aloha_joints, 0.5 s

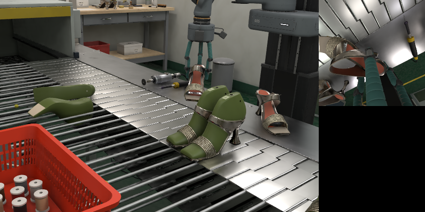R joints 50 -61 44 133 -6 3 4, 434 -70 116, 1 0 -100, 19 -98 0, 69. Torso joints 861. Camera 1423 945 485, -58 -74 -34, -79 61 3
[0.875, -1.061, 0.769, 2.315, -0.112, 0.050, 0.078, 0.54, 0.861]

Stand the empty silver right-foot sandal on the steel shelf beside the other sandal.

[0.925, -1.413, 0.887, 2.531, 0.097, -0.324, 0.054, 0.47, 0.861]
